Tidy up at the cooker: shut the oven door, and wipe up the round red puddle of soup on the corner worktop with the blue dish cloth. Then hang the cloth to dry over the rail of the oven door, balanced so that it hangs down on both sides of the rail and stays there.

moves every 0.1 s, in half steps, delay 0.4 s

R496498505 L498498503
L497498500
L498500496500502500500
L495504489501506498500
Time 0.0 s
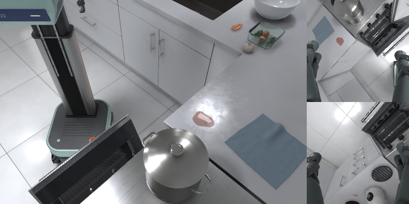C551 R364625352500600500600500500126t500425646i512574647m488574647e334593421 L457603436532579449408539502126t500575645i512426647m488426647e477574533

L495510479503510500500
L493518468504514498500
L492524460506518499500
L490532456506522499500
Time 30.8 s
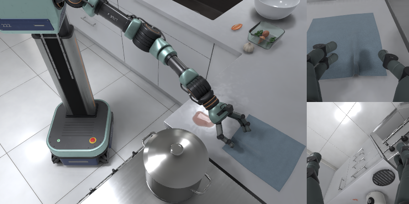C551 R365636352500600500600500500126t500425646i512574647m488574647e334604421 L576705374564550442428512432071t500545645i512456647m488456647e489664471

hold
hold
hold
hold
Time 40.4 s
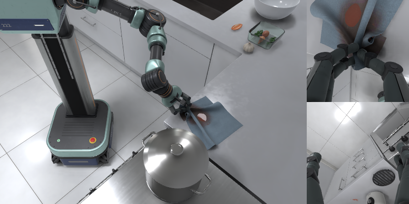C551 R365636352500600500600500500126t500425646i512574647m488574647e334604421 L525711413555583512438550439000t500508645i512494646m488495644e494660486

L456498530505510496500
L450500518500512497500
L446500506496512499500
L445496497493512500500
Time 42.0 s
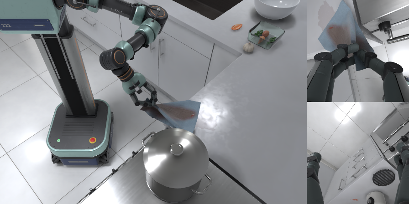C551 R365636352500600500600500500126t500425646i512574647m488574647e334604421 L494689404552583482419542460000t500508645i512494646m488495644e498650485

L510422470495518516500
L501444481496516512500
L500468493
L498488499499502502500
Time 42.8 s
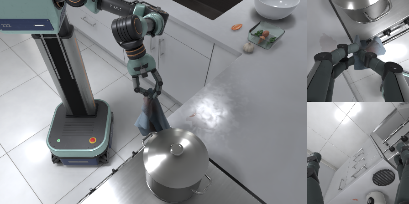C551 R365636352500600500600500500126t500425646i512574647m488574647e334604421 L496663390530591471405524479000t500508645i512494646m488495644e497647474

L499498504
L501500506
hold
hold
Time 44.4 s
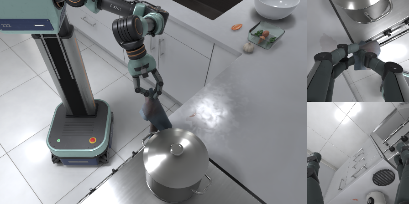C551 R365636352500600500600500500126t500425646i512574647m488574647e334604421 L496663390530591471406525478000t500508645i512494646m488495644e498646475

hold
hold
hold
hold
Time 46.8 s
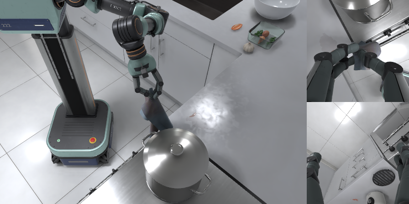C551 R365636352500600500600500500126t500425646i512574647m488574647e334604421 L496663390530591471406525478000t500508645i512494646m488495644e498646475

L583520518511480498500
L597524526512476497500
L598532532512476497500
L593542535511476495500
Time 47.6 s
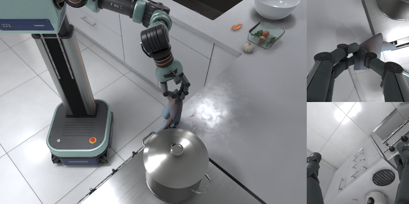C551 R365636352500600500600500500126t500425646i512574647m488574647e334604421 L526674398537592492414531459000t500508645i512494646m488495644e499643478

L553576536505488489500
L549568541507488490500
L547560544507488490500
L543556543507490493500
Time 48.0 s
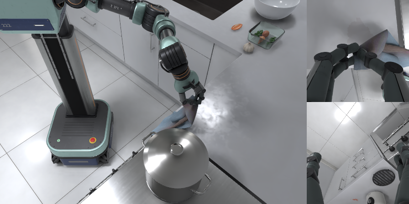C551 R365636352500600500600500500126t500425646i512574647m488574647e334604421 L541691403544590501422538450000t500508645i512494646m488495644e498648479

L540548544506490495500
L532544545508490496500
L501530540507492497500
L468516527503496502500
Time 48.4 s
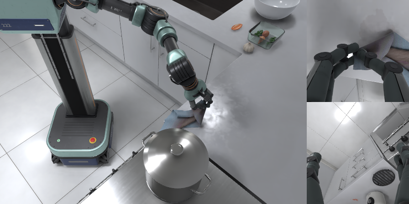C551 R365636352500600500600500500126t500425646i512574647m488574647e334604421 L552705412548587510429545447000t500508645i512494646m488495644e497652481

L455502497496500505500
L450498471488502506500
L448498455484502505500
L451498452484504505500
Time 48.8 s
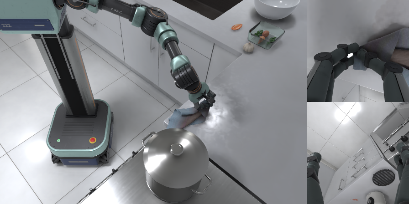C551 R365636352500600500600500500126t500425646i512574647m488574647e334604421 L552711418548586516432548445000t500508645i512494646m488495644e497652484

L452494453484506505500
L451484455485506507500
L450456464490510510500
L448430472497514510500
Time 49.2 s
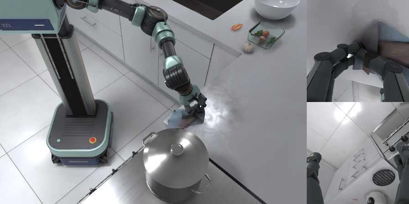C551 R365636352500600500600500500126t500425646i512574647m488574647e334604421 L540711408544590505428538442000t500508645i512494646m488495644e496655483

L449414482502518511500
L444412489503518510500
L443412491499516509500
L437414484494516508500
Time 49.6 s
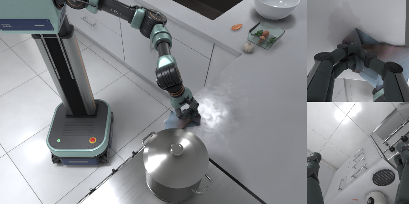C551 R365636352500600500600500500126t500425646i512574647m488574647e334604421 L529701400538593496421530447000t500508645i512494646m488495644e496654481

L431416480490514507500
L426422476484510508500
L424422479481508506500
L425426488482508504500
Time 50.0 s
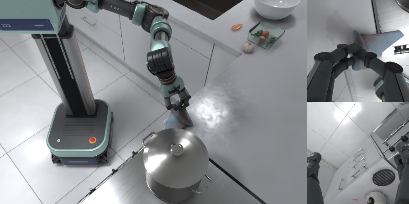C551 R365636352500600500600500500126t500425646i512574647m488574647e334604421 L517683396531594490413524457000t500508645i512494646m488495644e498647479

L437440494485508504500
L456456500490506503500
L476476502494504501500
L490492503
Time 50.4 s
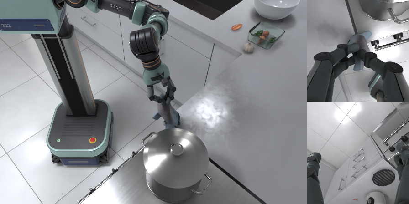C551 R365636352500600500600500500126t500425646i512574647m488574647e334604421 L501667391527593476410515460000t500508645i512494646m488495644e498645477

L498498503499500502500
hold
hold
hold
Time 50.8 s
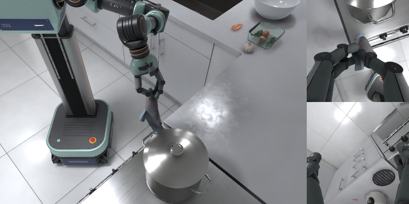C551 R365636352500600500600500500126t500425646i512574647m488574647e334604421 L496663390525593472409513461000t500508645i512494646m488495644e498644476

hold
hold
hold
hold
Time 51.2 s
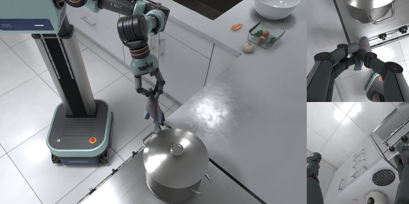C551 R365636352500600500600500500126t500425646i512574647m488574647e334604421 L496663390525593472409513461000t500508645i512494646m488495644e498644476

hold
hold
hold
hold
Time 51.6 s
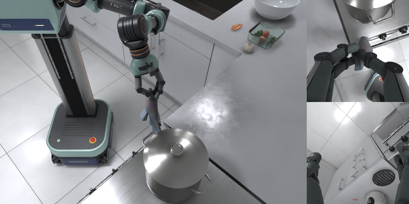C551 R365636352500600500600500500126t500425646i512574647m488574647e334604421 L496663390525593472409513461000t500508645i512494646m488495644e498644476

hold
hold
hold
hold
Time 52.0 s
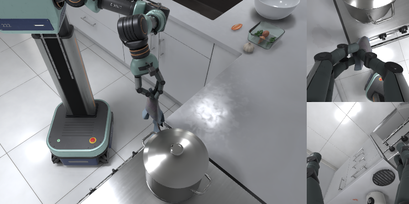C551 R365636352500600500600500500126t500425646i512574647m488574647e334604421 L496663390525593472409513461000t500508645i512494646m488495644e498644476

hold
hold
hold
hold
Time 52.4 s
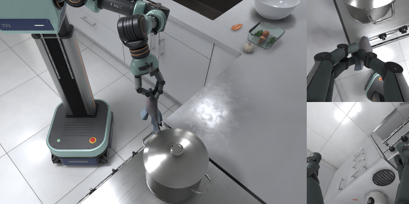C551 R365636352500600500600500500126t500425646i512574647m488574647e334604421 L496663390525593472409513461000t500508645i512494646m488495644e498644476

hold
hold
hold
hold
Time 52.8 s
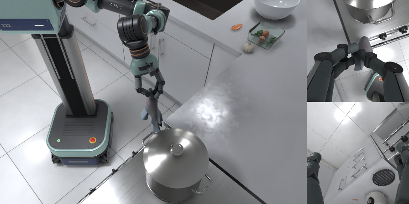C551 R365636352500600500600500500126t500425646i512574647m488574647e334604421 L496663390525593472409513461000t500508645i512494646m488495644e498644476

hold
L484504501501510498500
L468510497501520498500
L453516493501526498500
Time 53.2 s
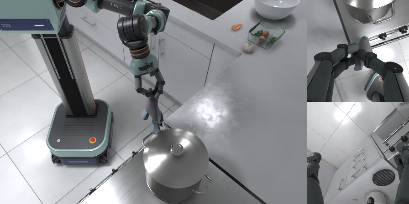C551 R365636352500600500600500500126t500425646i512574647m488574647e334604421 L496663390525593472409513461000t500508645i512494646m488495644e498644476

L445518490501530498500
L436520483497534500500
L432522475494532501500
L429526466490528503500
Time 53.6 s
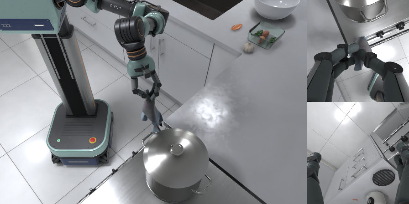C551 R365636352500600500600500500126t500425646i512574647m488574647e334604421 L491665389522593470405514473000t500508645i512494646m488495644e497647475

L427526454486524505500
L433526449485518507500
L433526446483514507500
L433520449483512507500
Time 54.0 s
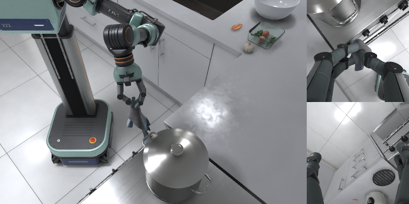C551 R365636352500600500600500500126t500425646i512574647m488574647e334604421 L475672381512591461401512497000t500508645i512494646m488495644e490660468

L430516454483510507500
L430510457484508508500
L431506460485508507500
L441502469488506503500
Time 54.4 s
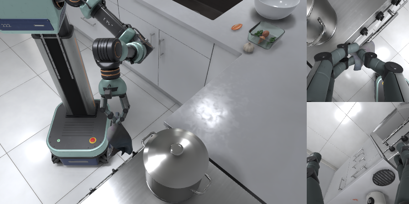C551 R365636352500600500600500500126t500425646i512574647m488574647e334604421 L460677369502586449400506507000t500508645i512494646m488495644e477675460

L454502479490504503500
L477498491
L493498500499502502500
hold
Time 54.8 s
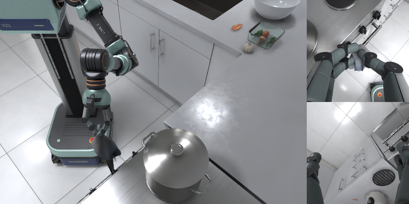C551 R365636352500600500600500500126t500425646i512574647m488574647e334604421 L447679361496581442401503511000t500508645i512494646m488495644e462684453

hold
hold
L496496502
hold
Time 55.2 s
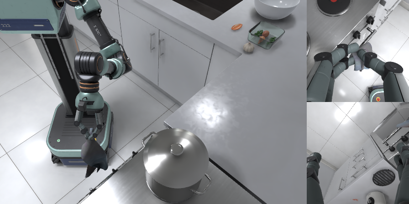C551 R365636352500600500600500500126t500425646i512574647m488574647e334604421 L445679360494580440401502513000t500508645i512494646m488495644e459686452

hold
hold
hold
hold
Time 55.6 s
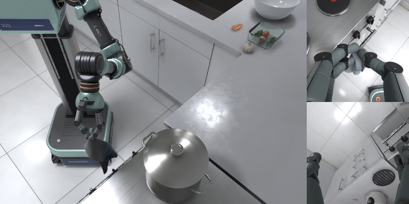C551 R365636352500600500600500500126t500425646i512574647m488574647e334604421 L444679360494580440401502513000t500508645i512494646m488495644e459686452

hold
hold
hold
hold
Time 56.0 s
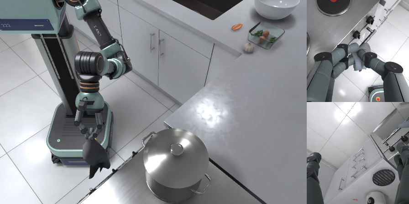C551 R365636352500600500600500500126t500425646i512574647m488574647e334604421 L445679360494580440401502513000t500508645i512494646m488495644e459686452

hold
hold
hold
hold
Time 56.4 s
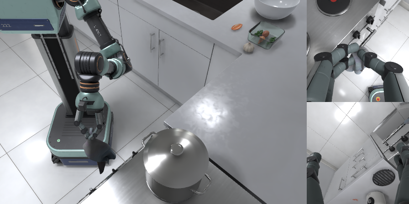C551 R365636352500600500600500500126t500425646i512574647m488574647e334604421 L445679360494580440401502513000t500508645i512494646m488495644e459686452

hold
hold
hold
hold
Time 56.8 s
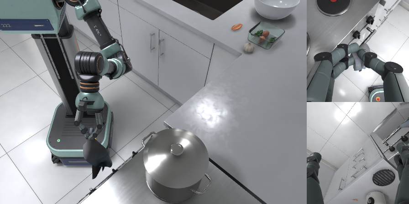C551 R365636352500600500600500500126t500425646i512574647m488574647e334604421 L445679360494580440401502513000t500508645i512494646m488495644e459686452

hold
hold
hold
hold
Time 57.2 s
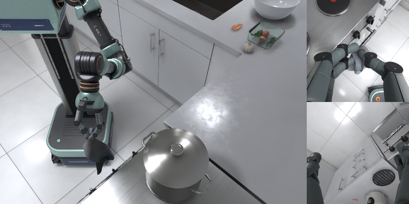C551 R365636352500600500600500500126t500425646i512574647m488574647e334604421 L445679360494580440401502513000t500508645i512494646m488495644e459686452

hold
hold
hold
hold
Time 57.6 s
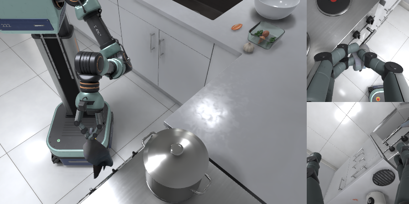C551 R365636352500600500600500500126t500425646i512574647m488574647e334604421 L445679360494580440401502513000t500508645i512494646m488495644e459686452

hold
hold
hold
hold
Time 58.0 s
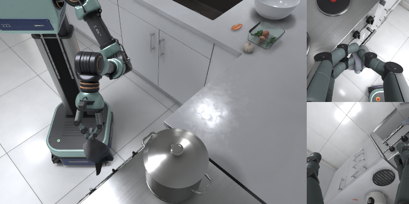C551 R365636352500600500600500500126t500425646i512574647m488574647e334604421 L445679360494580440401502513000t500508645i512494646m488495644e459686452

hold
hold
hold
hold
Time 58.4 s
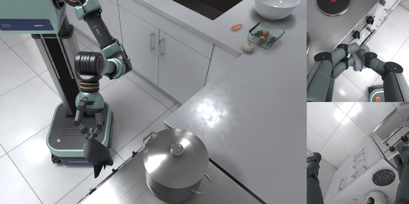C551 R365636352500600500600500500126t500425646i512574647m488574647e334604421 L445679360494580440401502513000t500508645i512494646m488495644e459686452

hold
hold
hold
hold
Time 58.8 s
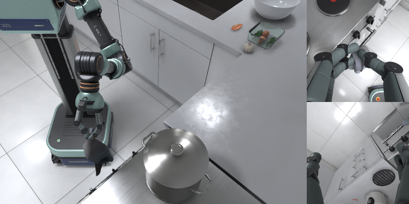C551 R365636352500600500600500500126t500425646i512574647m488574647e334604421 L445679360494580440401502513000t500508645i512494646m488495644e459686452

hold
hold
hold
hold
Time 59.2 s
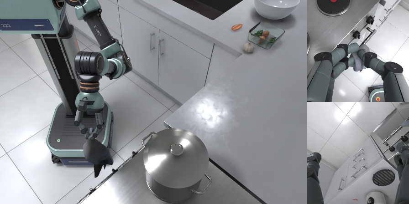C551 R365636352500600500600500500126t500425646i512574647m488574647e334604421 L445679360494580440401502513000t500508645i512494646m488495644e459686452

hold
hold
hold
hold
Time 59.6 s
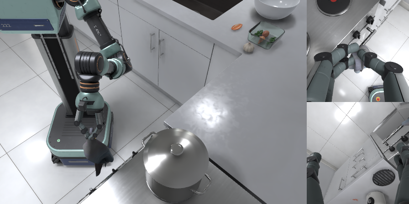C551 R365636352500600500600500500126t500425646i512574647m488574647e334604421 L445679360494580440401502513000t500508645i512494646m488495644e459686452

hold
hold
hold
hold
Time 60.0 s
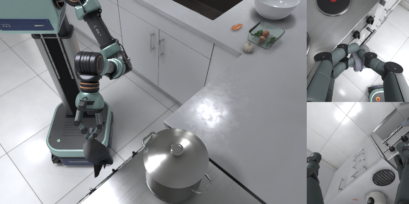C551 R365636352500600500600500500126t500425646i512574647m488574647e334604421 L445679360494580440401502513000t500508645i512494646m488495644e459686452

hold
hold
hold
hold
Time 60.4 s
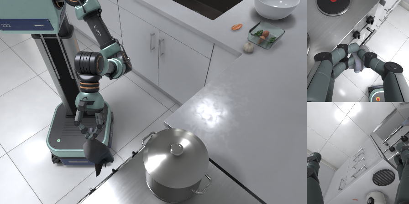C551 R365636352500600500600500500126t500425646i512574647m488574647e334604421 L445679360494580440401502513000t500508645i512494646m488495644e459686452

hold
hold
hold
hold
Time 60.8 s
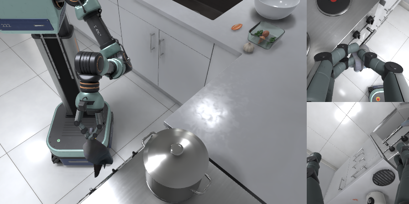C551 R365636352500600500600500500126t500425646i512574647m488574647e334604421 L445679360494580440401502513000t500508645i512494646m488495644e459686452

hold
hold
hold
hold
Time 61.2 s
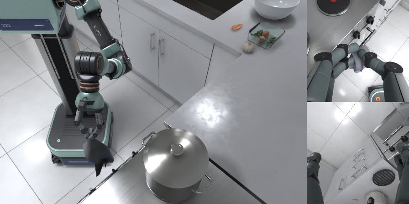C551 R365636352500600500600500500126t500425646i512574647m488574647e334604421 L445679360494580440401502513000t500508645i512494646m488495644e459686452

hold
hold
hold
hold
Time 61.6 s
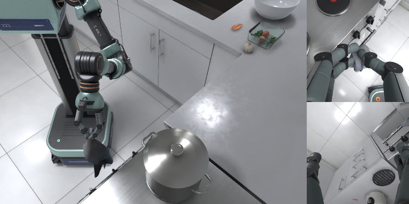C551 R365636352500600500600500500126t500425646i512574647m488574647e334604421 L445679360494580440401502513000t500508645i512494646m488495644e459686452

hold
hold
hold
hold
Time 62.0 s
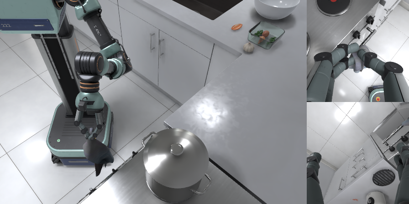C551 R365636352500600500600500500126t500425646i512574647m488574647e334604421 L445679360494580440401502513000t500508645i512494646m488495644e459686452

hold
hold
hold
hold
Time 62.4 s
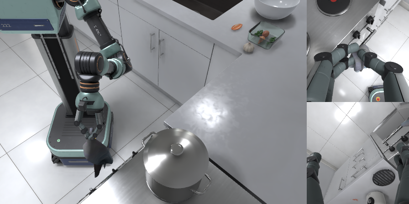C551 R365636352500600500600500500126t500425646i512574647m488574647e334604421 L445679360494580440401502513000t500508645i512494646m488495644e459686452

hold
hold
hold
hold
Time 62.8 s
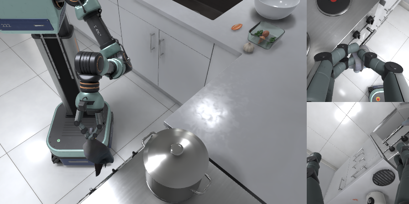C551 R365636352500600500600500500126t500425646i512574647m488574647e334604421 L445679360494580440401502513000t500508645i512494646m488495644e459686452

hold
hold
hold
hold
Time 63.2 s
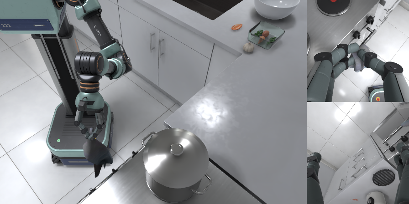C551 R365636352500600500600500500126t500425646i512574647m488574647e334604421 L445679360494580440401502513000t500508645i512494646m488495644e459686452

hold
hold
hold
hold
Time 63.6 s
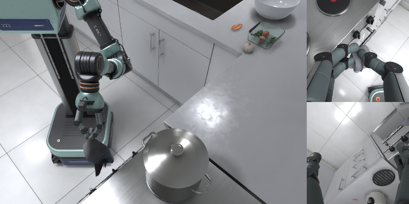C551 R365636352500600500600500500126t500425646i512574647m488574647e334604421 L445679360494580440401502513000t500508645i512494646m488495644e459686452

hold
hold
hold
hold
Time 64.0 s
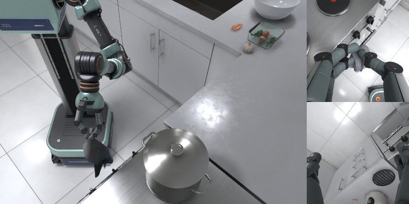C551 R365636352500600500600500500126t500425646i512574647m488574647e334604421 L445679360494580440401502513000t500508645i512494646m488495644e459686452

hold
hold
hold
hold
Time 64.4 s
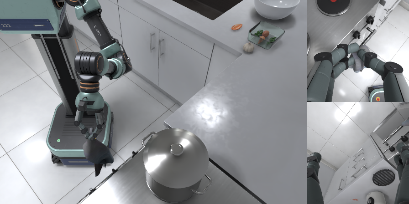C551 R365636352500600500600500500126t500425646i512574647m488574647e334604421 L445679360494580440401502513000t500508645i512494646m488495644e459686452

hold
hold
hold
hold
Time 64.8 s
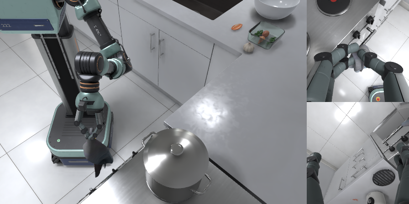C551 R365636352500600500600500500126t500425646i512574647m488574647e334604421 L445679360494580440401502513000t500508645i512494646m488495644e459686452

hold
hold
L514498481500500497500
L530498455
